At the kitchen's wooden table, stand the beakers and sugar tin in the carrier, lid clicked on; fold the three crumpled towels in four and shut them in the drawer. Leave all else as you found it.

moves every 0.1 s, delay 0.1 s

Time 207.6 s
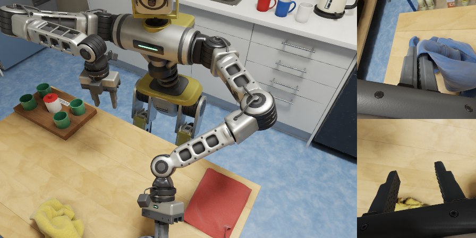C547 R441659416500600500599500485050e377602448 L491686308498562421427552543002e554625377

Re500493499 Le499493500
hold
hold
hold
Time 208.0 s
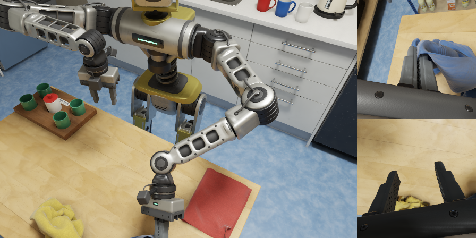C547 R441657416500600500599500485050e377598447 L491684308498562421427552543002e554621376

hold
hold
R500499500500500500527 L500498501
R499499500501501500500 L500497502501499501500
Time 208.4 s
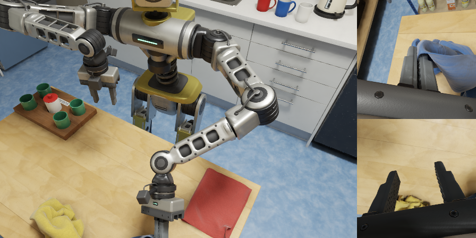C547 R441656416500600500599500485062e377598447 L491683308498562421427552543002e554621376

R499499500501503500500 L499496502502497501500
R499500500501504499500 L499495503502496502500
R498499500502505498500 L498493504503495503500
R498498500503507498500 L499491506504494503500
